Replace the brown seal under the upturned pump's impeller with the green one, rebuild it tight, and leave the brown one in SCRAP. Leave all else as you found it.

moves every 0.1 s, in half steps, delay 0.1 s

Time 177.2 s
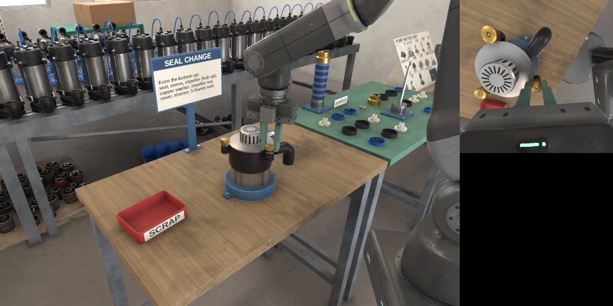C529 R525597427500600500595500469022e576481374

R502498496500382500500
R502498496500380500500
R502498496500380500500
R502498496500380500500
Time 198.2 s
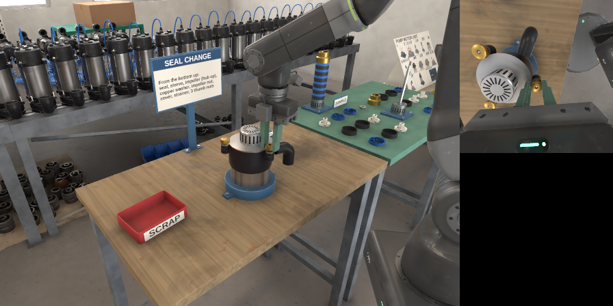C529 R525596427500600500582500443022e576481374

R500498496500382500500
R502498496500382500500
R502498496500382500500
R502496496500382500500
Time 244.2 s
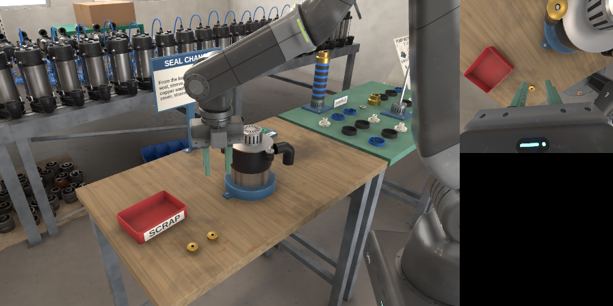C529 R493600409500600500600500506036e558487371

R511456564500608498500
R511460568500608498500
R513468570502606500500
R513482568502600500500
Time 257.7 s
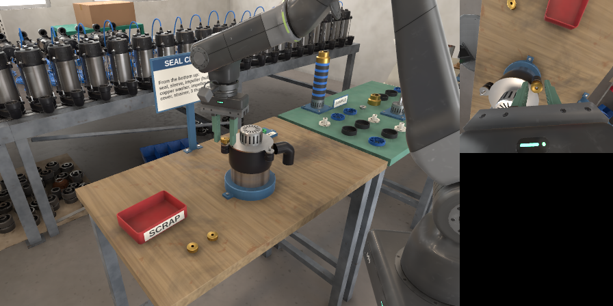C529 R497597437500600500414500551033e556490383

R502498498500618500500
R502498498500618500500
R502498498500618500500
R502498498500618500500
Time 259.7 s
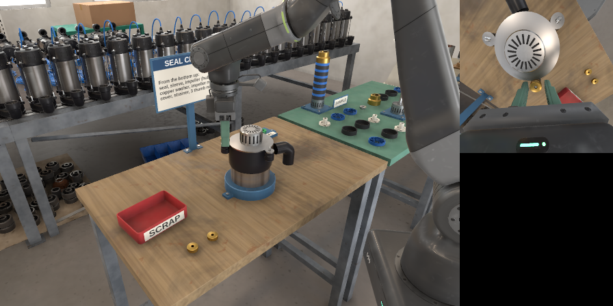C529 R497597437500600500500500400033e556491383

hold
R500498498500498500467
hold
R502498498
hold
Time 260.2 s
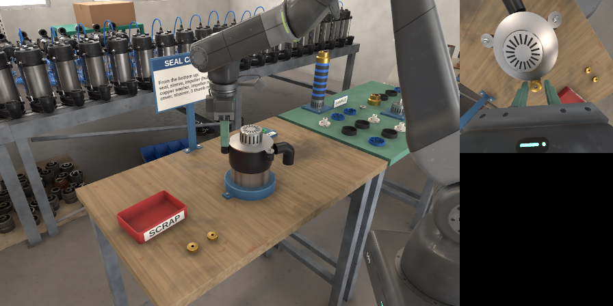C529 R497597437500600500499500400026e556491383

hold
R502498496500466500500
R502498496500418500500
R502498496500390500500
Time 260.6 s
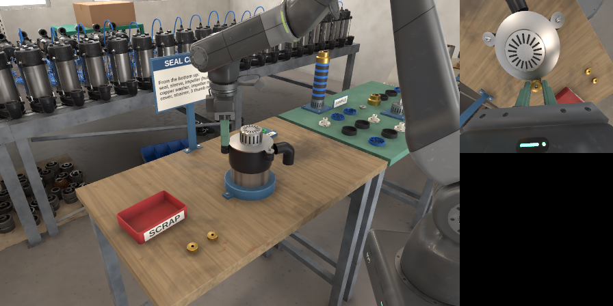C529 R497597437500600500508500400023e556491383

R502498496500382502500
R502498496500380502500
R502498496500380500500
R502498498502380500500
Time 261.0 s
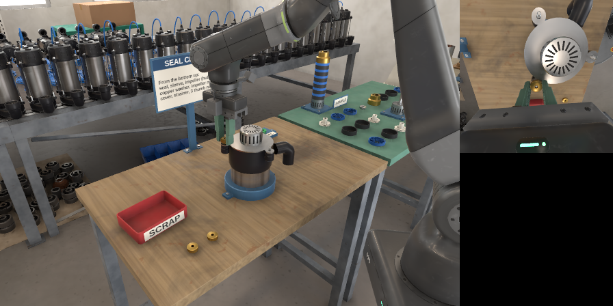C529 R497597437500600500579500439023e556491383

R502498498500380500500
R502498498500382500500
R502498498500382500500
R500498498500382500500
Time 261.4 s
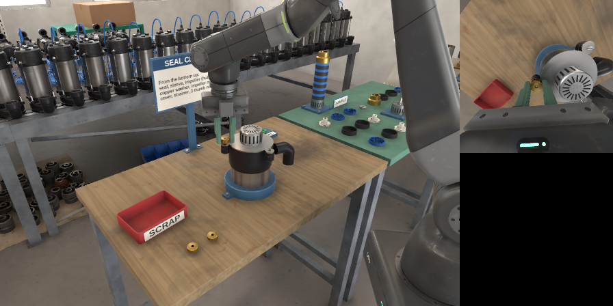C529 R497597437500600500597500522023e556491383

R500498496500382500500
R500498496500382500500
R500498496500382500500
R500498496500382500500
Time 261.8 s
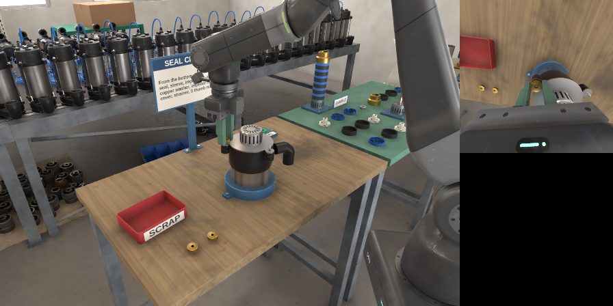C529 R497597437500600500546500589023e556490383

R500498496500382500500
R500498496500382500500
R500498496500382500500
R500498496500382500500
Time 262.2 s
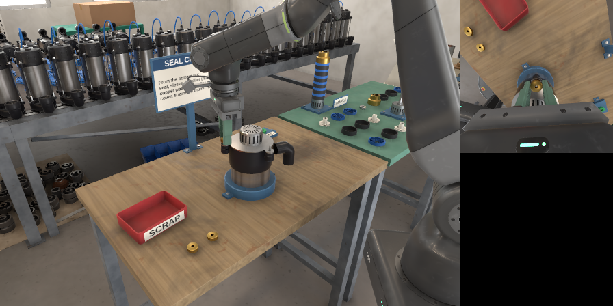C529 R497597437500600500461500592023e556490383

R500498496498382500500
R500498494498382500500
R500498494500382500500
R500498494500382500500
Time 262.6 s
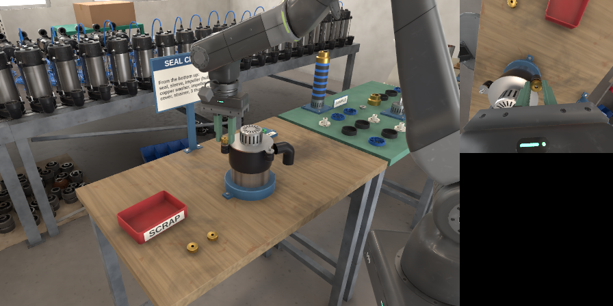C529 R497597437500600500404500530023e556490383

R500498494500384500500
R502498494500416500500
R502498494500462500500
hold
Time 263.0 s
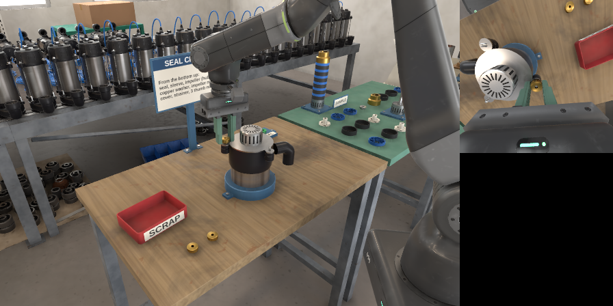C529 R497597437500600500411500454023e556490383

hold
R502498498500500500500
hold
hold
hold
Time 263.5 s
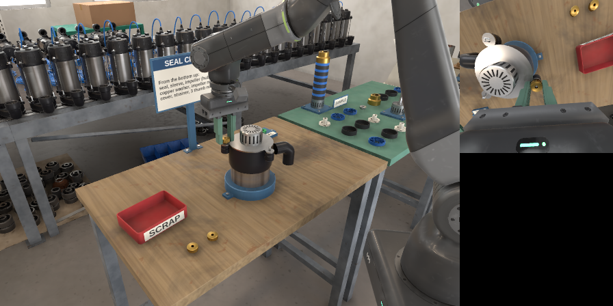C529 R497597437500600500413500450023e556490383

hold
R502498496500500500510
hold
hold
R502498498
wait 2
R502498496500528500500
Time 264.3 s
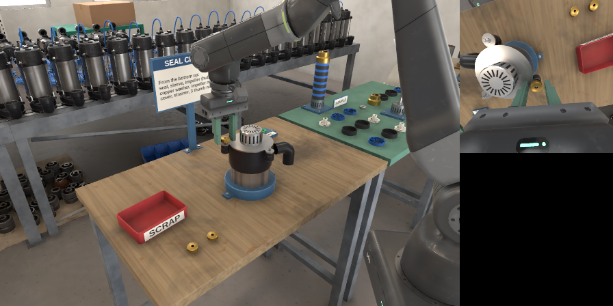C529 R497597437500600500413500450033e556490383

R502498496498574500500
R502498496500606500500
R502498498500616500500
R500498498500618500500
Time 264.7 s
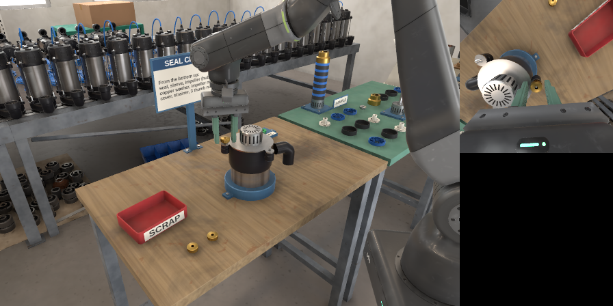C529 R497597437500600500400500494033e556490383

R502498498500618500500
R502498498500618500500
R502498498500618500500
R502498498500618500500
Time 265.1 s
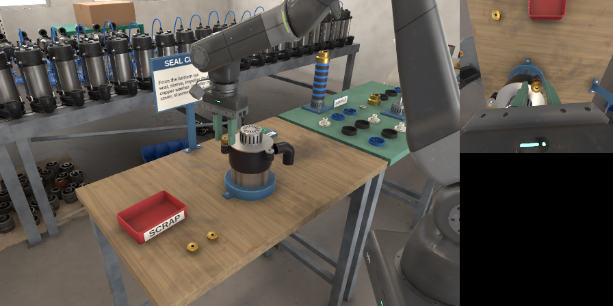C529 R497597437500600500431500572033e556490383

R502498498500618500500
R502498498500618500500
R502500498500618500500
R502500498500618500500
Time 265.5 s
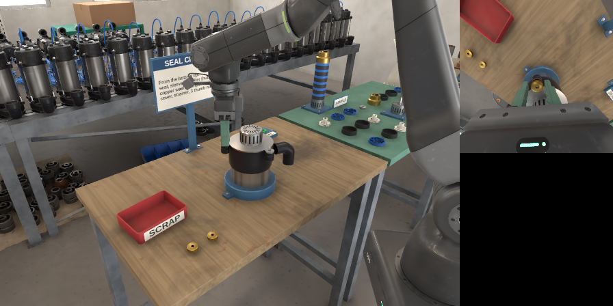C529 R497596437500600500511500599033e556490383

R502498498500618500500
R502498498500618500500
R500498498500618500500
R500498498500618500500
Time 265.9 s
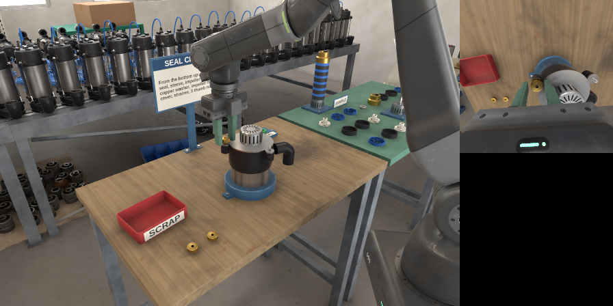C529 R497597437500600500583500555033e556490383

R502498500500618500500
R502498500500618500500
R502498498500618500500
R502498498500618500500
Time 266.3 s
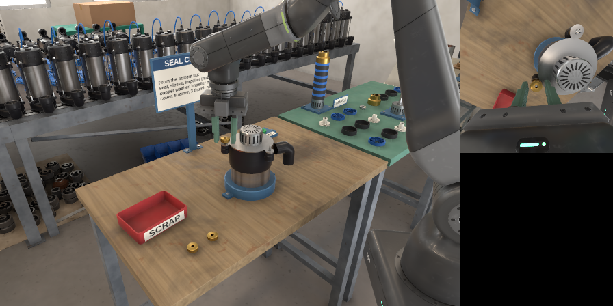C529 R497597437500600500596500471033e556491383

R502498498500618500500
R502498498502618500500
R502498498502618500500
R502498498500590502500
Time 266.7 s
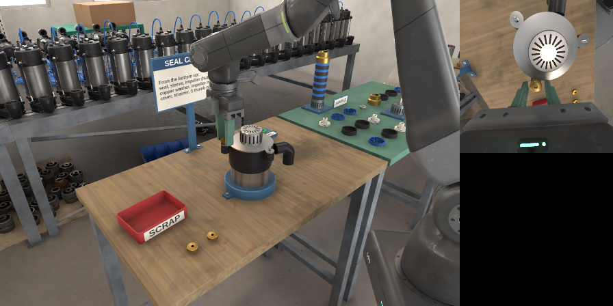C529 R497597437500600500540500408033e556490383

R502498500500544502500
R502498498500512500500
hold
hold
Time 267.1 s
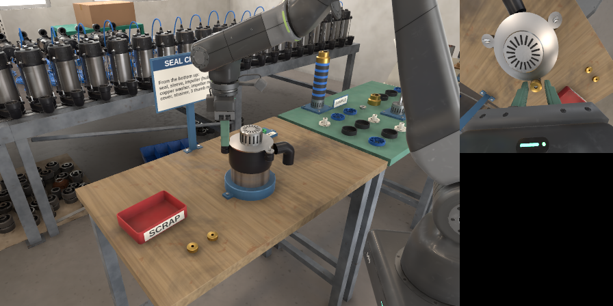C529 R497597437500600500499500400033e556490383

R502498500500500500467
hold
hold
hold
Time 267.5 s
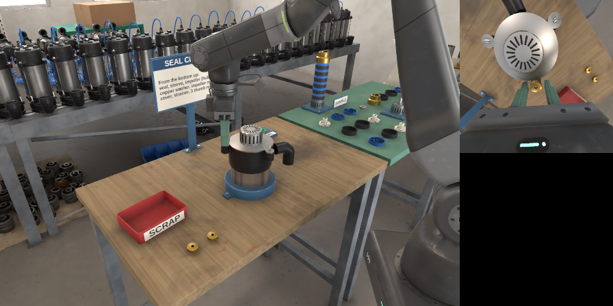C529 R497597437500600500499500400029e556490383

hold
hold
R500498496500474500500
R500498496500428500500
R500498496500394500500
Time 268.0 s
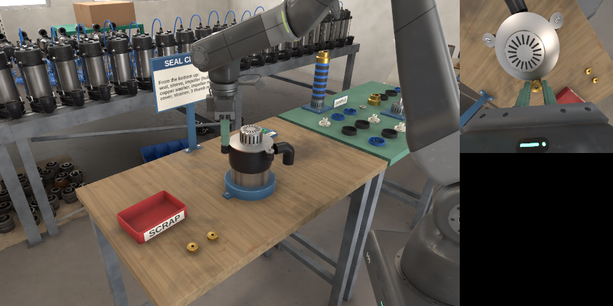C529 R497597437500600500506500400023e556490383

R500498496500382502500
R500498496500380502500
R502498496500380500500
R502498496500382500500
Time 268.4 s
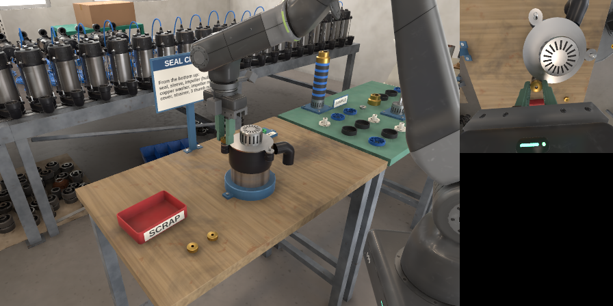C529 R497596437500600500577500436023e556490383

R500498496500382502500
R500498496500380502500
R500498496500380502500
R502498496500380502500
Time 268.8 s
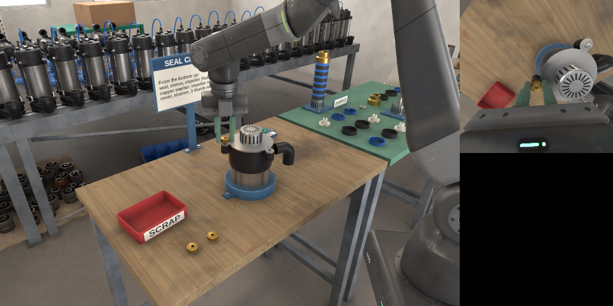C529 R497596437500600500598500517023e556491383

R502498496500380502500
R502498496500382500500
R502498496500382500500
R502498496500380500500
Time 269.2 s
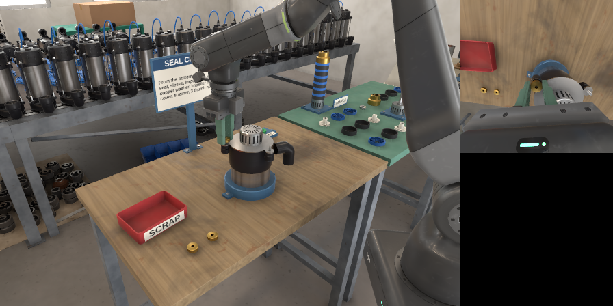C529 R497596437500600500550500587023e556490383

R502498496500380500500
R502498496500380500500
R502498496500382500500
R502498496500382500500
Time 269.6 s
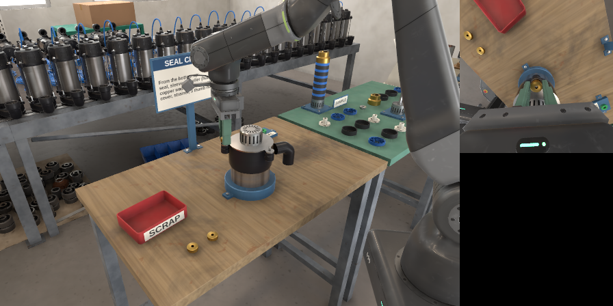C529 R497596437500600500465500594023e556490383

R502498496500380500500
R502498496500380500500
R502498496500380500500
R502498496500382500500
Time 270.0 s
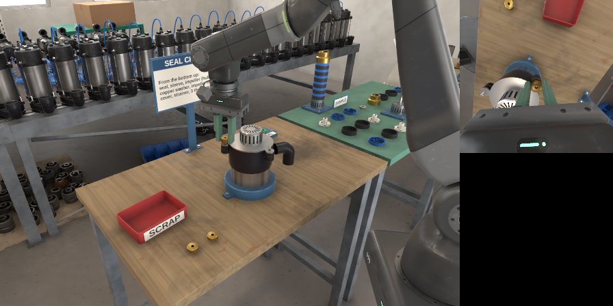C529 R497596437500600500406500534023e556490383

R502498496500382500500
R502498496500406500500
R502498496500452500500
hold
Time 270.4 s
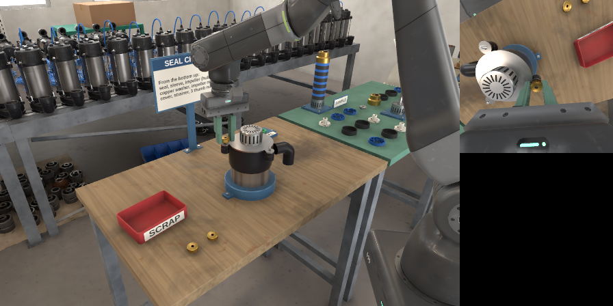C529 R497596437500600500410500456023e556490383

hold
R502498496500500500510
hold
hold
hold
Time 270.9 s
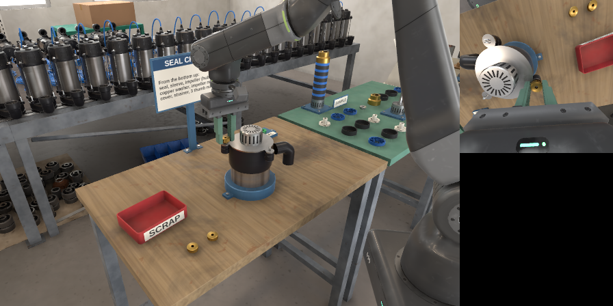C529 R497596437500600500413500451023e556490383

R500498498500508500500
R502498498500548500500
R502500498500592500500
R502498498500614500500
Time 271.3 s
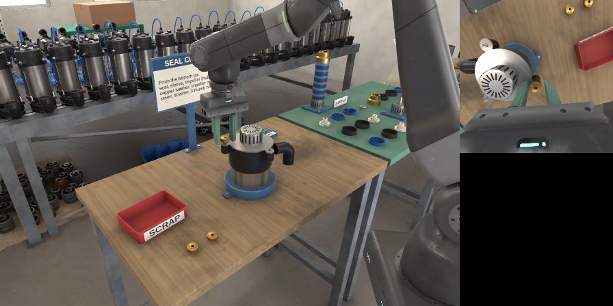C529 R497596437500600500407500464033e556490383

R502498498500618500500
R502498500500618500500
R502498500500618500500
R502498498500618500500
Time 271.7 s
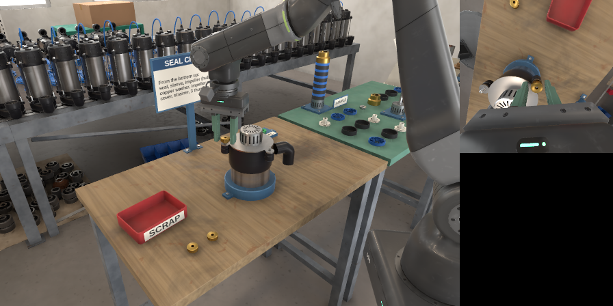C529 R497596437500600500412500547033e556490383

R502498498500618500500
R502498498500618500500
R502498498500618500500
R500498498500616500500
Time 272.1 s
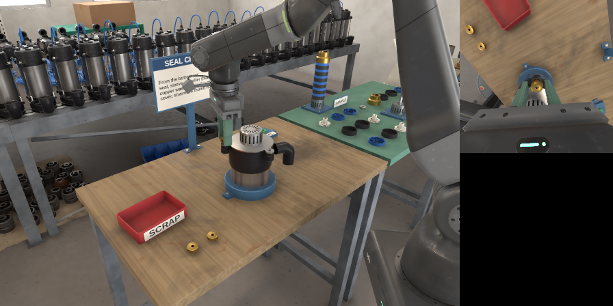C529 R497596437500600500479500598033e556490383

R500498498500616500500
R502500498500618500500
R502498498500618500500
R502498498500618500500
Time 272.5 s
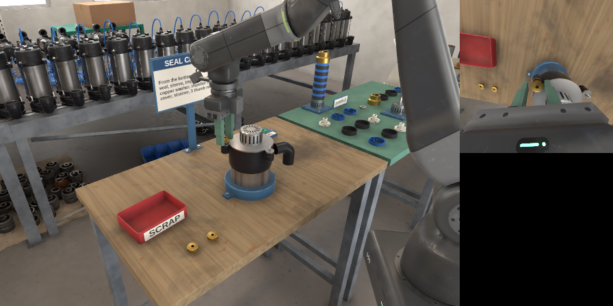C529 R497596437500600500561500579033e556490383

R502498498500618502500
R502498500500618502500
R502498500500618500500
R502498498500618500500
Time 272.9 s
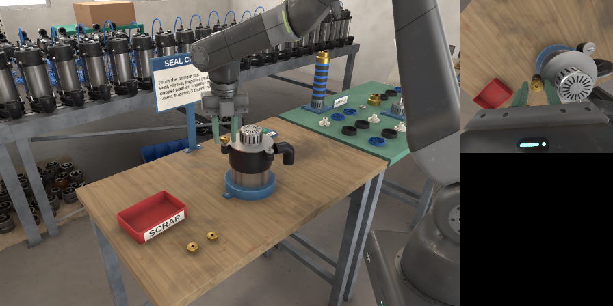C529 R497596437500600500600500504033e556490383

R502498498500618500500
R502498498500618500500
R502500498500618500500
R500498498500618502500
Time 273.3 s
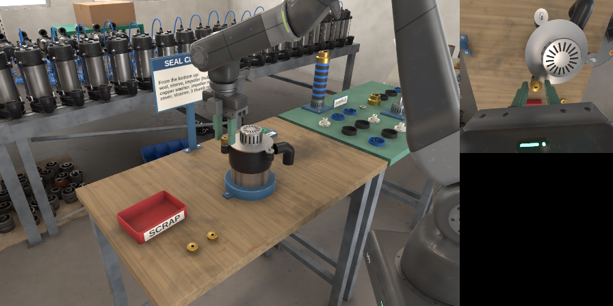C529 R497596437500600500567500426033e556490383

R502498498500610502500
R502498498500570500500
hold
hold
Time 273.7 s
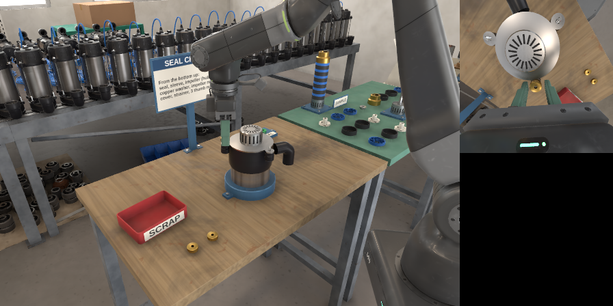C529 R497596437500600500501500400033e556490383

hold
R502498498500500500466
hold
hold
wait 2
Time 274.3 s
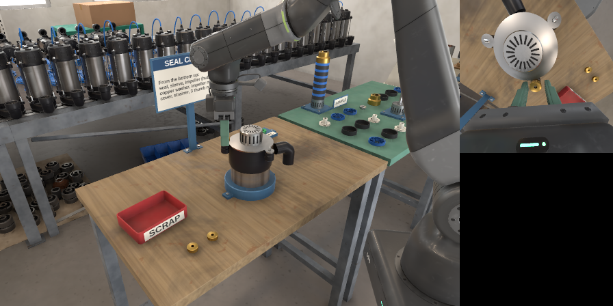C529 R497596437500600500499500400027e556490383

hold
R502498496500474500500
R502498496500428500500
R502498496500394500500
